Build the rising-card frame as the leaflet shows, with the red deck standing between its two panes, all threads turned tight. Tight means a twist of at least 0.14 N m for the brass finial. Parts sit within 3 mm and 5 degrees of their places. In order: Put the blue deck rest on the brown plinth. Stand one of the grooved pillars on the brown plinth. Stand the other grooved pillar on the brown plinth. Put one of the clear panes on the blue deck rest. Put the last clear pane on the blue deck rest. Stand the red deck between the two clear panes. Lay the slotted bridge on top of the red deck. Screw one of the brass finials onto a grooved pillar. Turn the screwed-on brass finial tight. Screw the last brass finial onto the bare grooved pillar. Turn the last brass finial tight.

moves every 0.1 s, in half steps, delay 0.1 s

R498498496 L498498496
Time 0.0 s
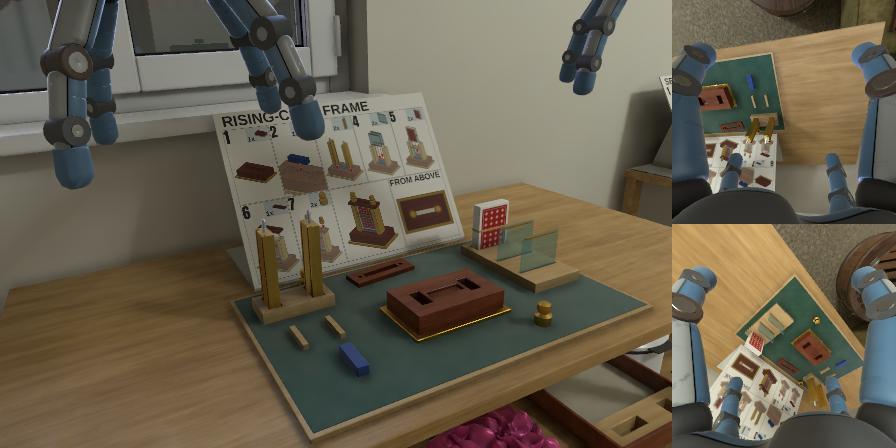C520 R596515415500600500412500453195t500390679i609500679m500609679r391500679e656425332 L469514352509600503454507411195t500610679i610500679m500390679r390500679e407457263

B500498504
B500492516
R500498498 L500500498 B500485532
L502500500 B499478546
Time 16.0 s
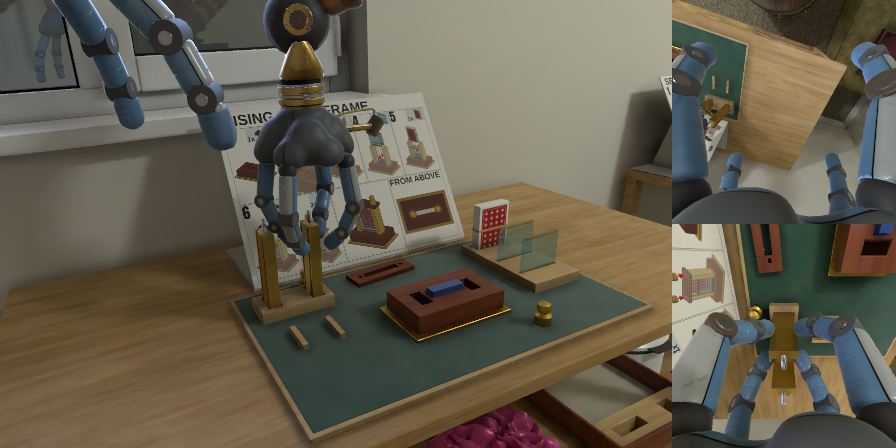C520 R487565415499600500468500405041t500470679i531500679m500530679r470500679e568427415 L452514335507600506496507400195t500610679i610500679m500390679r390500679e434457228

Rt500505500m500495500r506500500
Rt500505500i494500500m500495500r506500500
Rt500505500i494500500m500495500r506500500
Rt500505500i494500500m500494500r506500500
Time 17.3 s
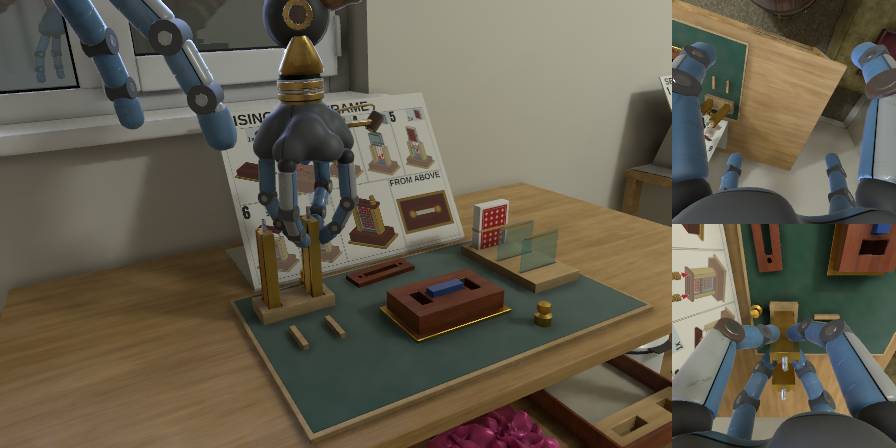C520 R486562415499600500467500405022t500479678i520498678m499520678r480502678e568426416 L452514335507600506496507400195t500610679i610500679m500390679r390500679e434457228

R517458492500540500500e534496502
R526474487500562500500i491505495m504492496r509494495e544516489
R532488482498576500500e551532478
R534492482498582500500r509493495e552538472
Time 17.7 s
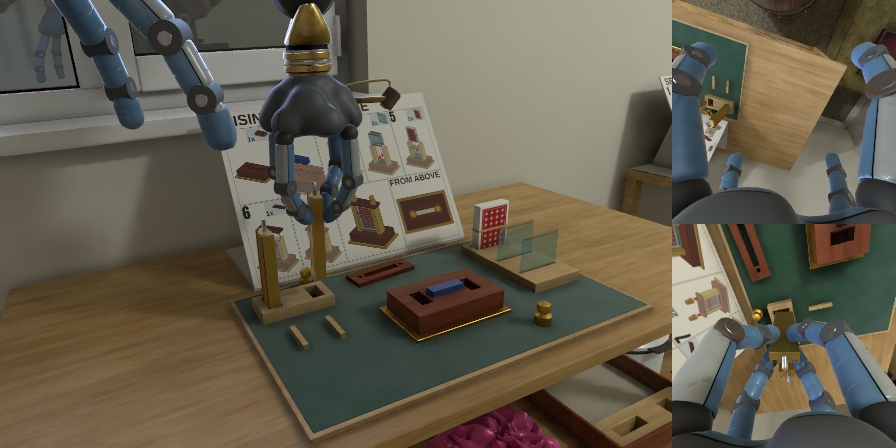C520 R490554414499600500441500419022t500479678i520498678m499520677r480502678e577425416 L452514335507600506496507400195t500610679i610500679m500390679r390500679e434457228

R536494482498584498500e552542466
R534494484500586498500e551544460
R534494484500586500500e550544453
R534494482500584500500i491506496m505492496r510492495e550544449
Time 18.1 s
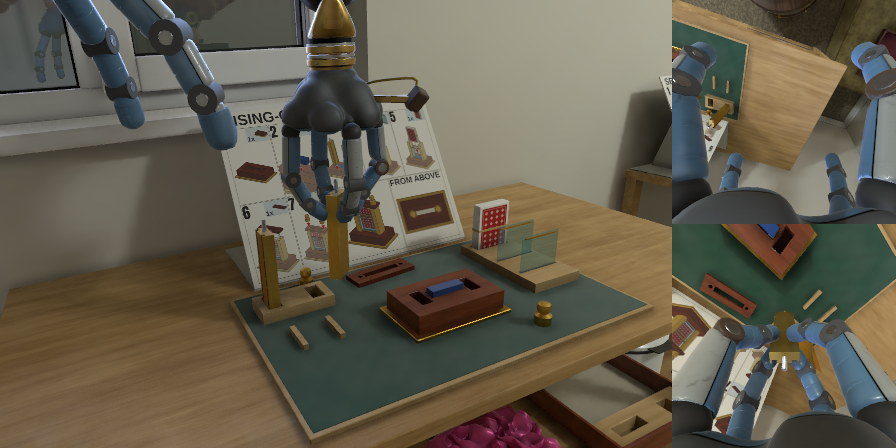C520 R499553410499600500402499479022t500479678i520498678m499520677r480501678e594436406 L452514335507600506496507400195t500610679i610500679m500390679r390500679e434457228

R534494482500584498500e547546445
R534494482500584498500e543548441
R534494482500584500500e542546436
R534494482500584500500m506492496
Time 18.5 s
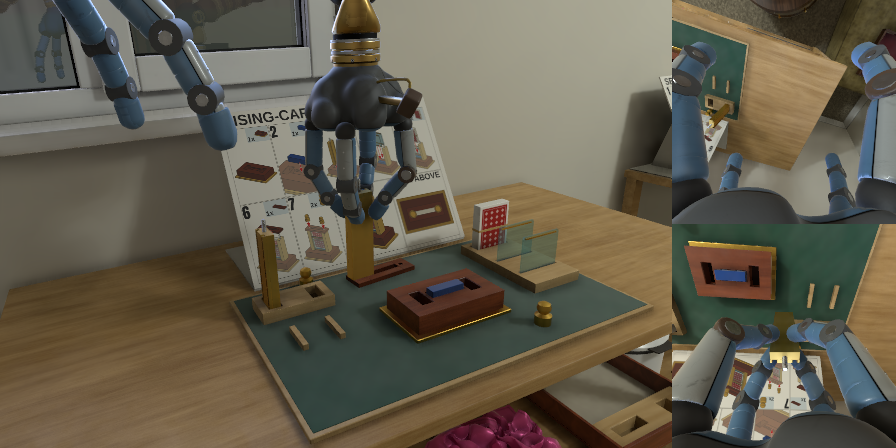C520 R505552407500600500406500535022t500479678i520499678m499520677r480501678e602443396 L452514335507600506496507400195t500610679i610500679m500390679r390500679e434457228

R536494482500586498500
R534494482500584498500
R534494484500582498500
R532494484500582498500i490507495m507492496e521526444
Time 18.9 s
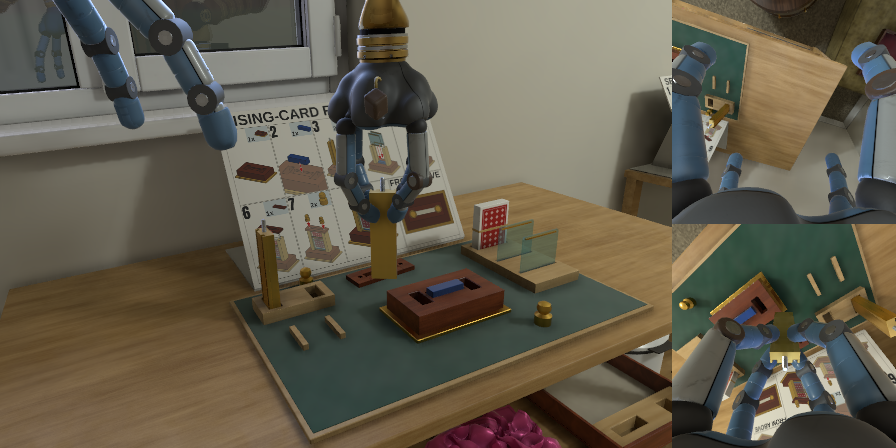C520 R513551404499600500447500585022t500479678i520499678m499520677r480501678e611453380 L452514335507600506496507400195t500610679i610500679m500390679r390500679e434457228

R532494484500580498500e524498485
R532496486500578500500e528476517
R530500487498568500500e523472527
R523504489498554500500e515476524
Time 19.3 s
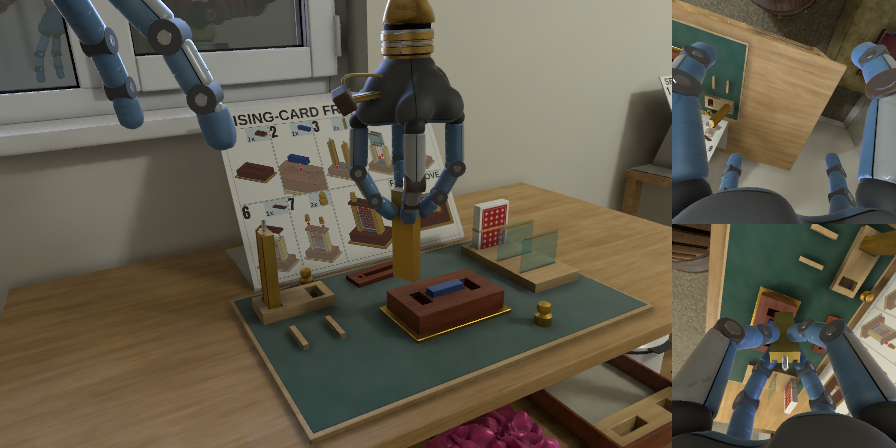C520 R520551401500600500506500600022t500479678i520499678m499521677r480501678e618454374 L452514335507600506496507400195t500610679i610500679m500390679r390500679e434457228

R513510491500532500500e503482523
R507516493500512500500e495488522
R502516496e492490521
R500510498500500500500e492490521
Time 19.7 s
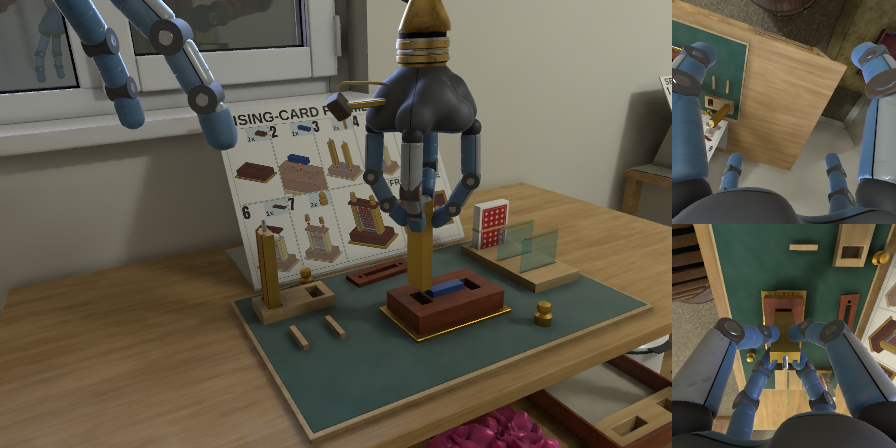C520 R524553400500600500532500595022t500479678i520499678m499521677r480501678e620450378 L452514335507600506496507400195t500610679i610500679m500390679r390500679e434457228

Re494492515
hold
hold
hold
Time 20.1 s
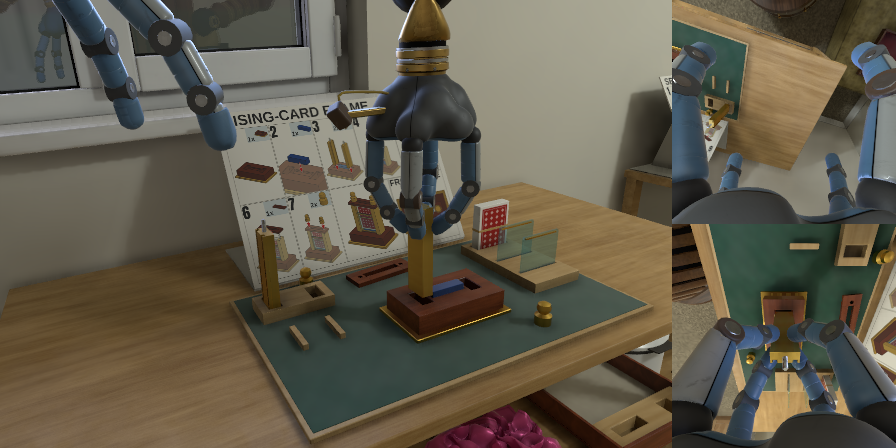C520 R524555400500600500532500595022t500479678i520499678m499521677r480501678e619448381 L451514335507600506496507400195t500610679i610500679m500390679r390500679e434457228

hold
R500500496e495496509
R500502496e496488518
R502504496502502502500e496486520
R504508498e496488518
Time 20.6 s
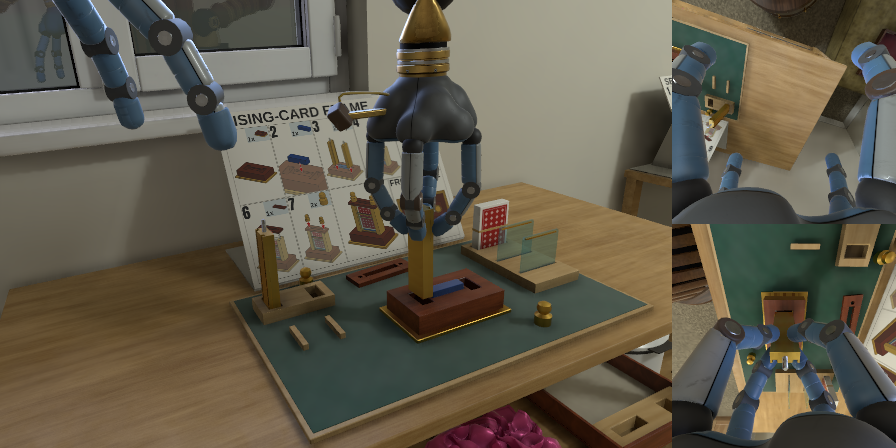C520 R524556400500600500532500595022t500479678i520499678m499521677r480501678e619447383 L452514335507600506496507400195t500610679i610500679m500390679r390500679e434457228

R504512498e495496509
R500514496
R500518496
R500522496
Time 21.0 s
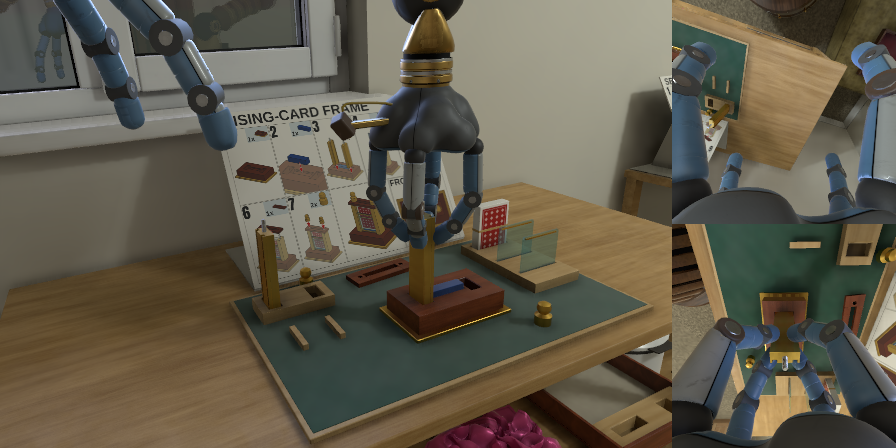C520 R524559400499600500533500594022t500479678i520499678m499521677r480501678e619446384 L452514335507600506496507400195t500610679i610500679m500390679r390500679e434457228

R500516496
R500508498t499508496i491508495
R500502498
hold
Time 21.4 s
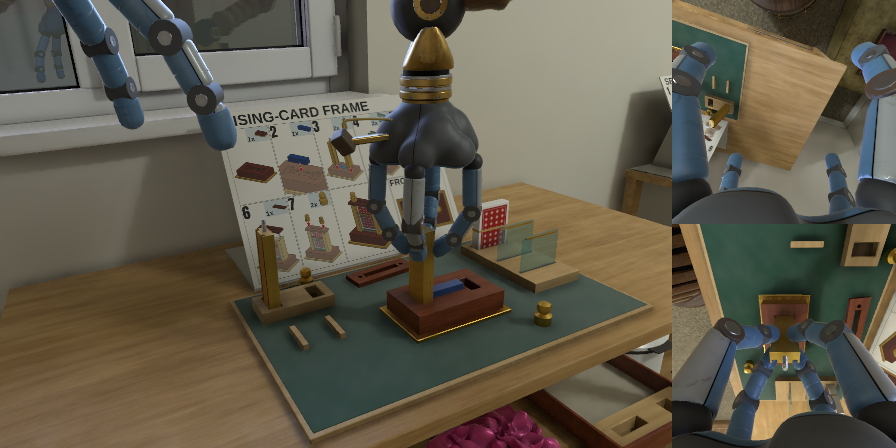C520 R524563400499600500533500594022t500479678i520499678m499521677r480501678e617447383 L452514335507600506496507400195t500610679i610500679m500390679r390500679e434457228

hold
R500500498t499504498i495504497m504496498r505496497
Rt500499500i499500500m500499500r501500500
Ri501500500m500501500r499500500
Rt500498500i502501500m501502500r498499500
Rt500498500i503501500m501503500r498499500
Rt500497500i503501500m501503500r497499500
Rt500494500i508501500m501507500r492499500
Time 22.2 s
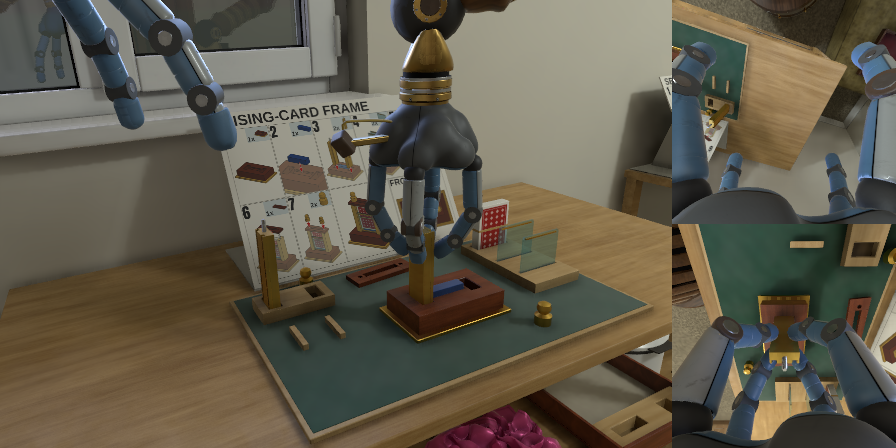C520 R524563400499600500533500594028t500476678i523499678m498523678r477502678e617447383 L452514335507600506496507400195t500610679i610500679m500390679r390500679e434457228

Rt500494501i507501501m501506501
Rt500497501r495499501
Rm501502501
R500490496
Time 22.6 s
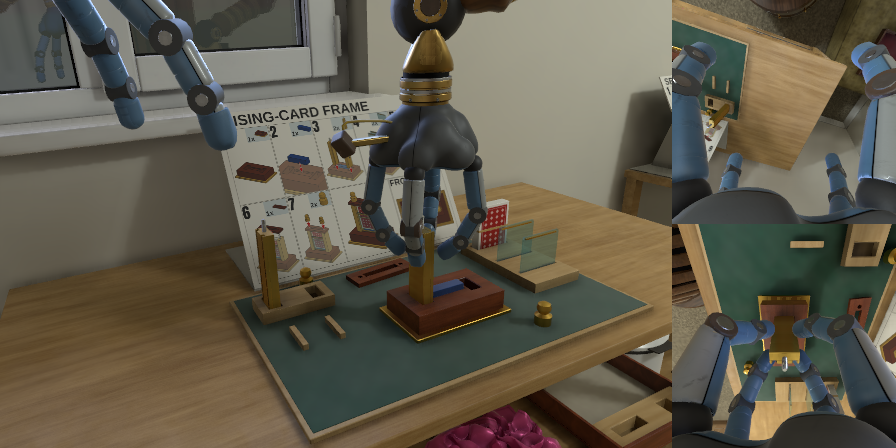C520 R524563400499600500533500594039t500470679i529499679m499529678r470501678e617447383 L452514335507600506496507400195t500610679i610500679m500390679r390500679e434457228

R500478496
R500460498
R502438500t500499500
R496430500504490500500
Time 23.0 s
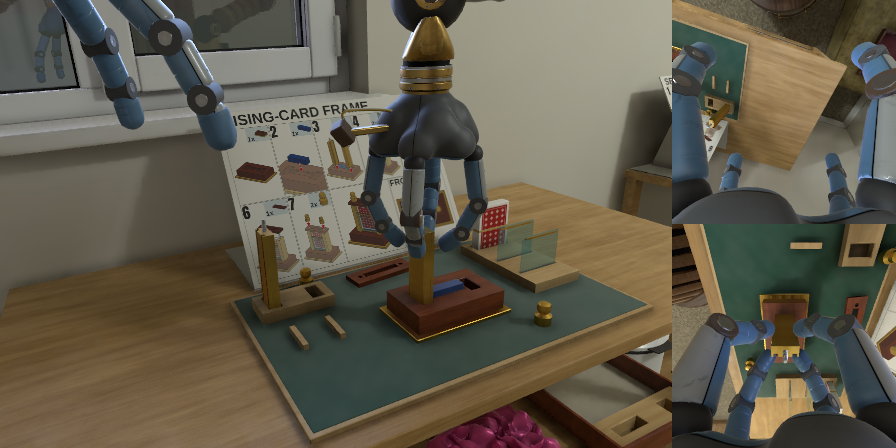C520 R524559399499600500533500594040t500470679i530500679m500530679r469500679e619446384 L452514335507600506496507400195t500610679i610500679m500390679r390500679e434457228

R486440498508474501500e502468536
R476458499512454501500e486464551
R464480500516434502500e469462561
R456494501522422501500e454460567
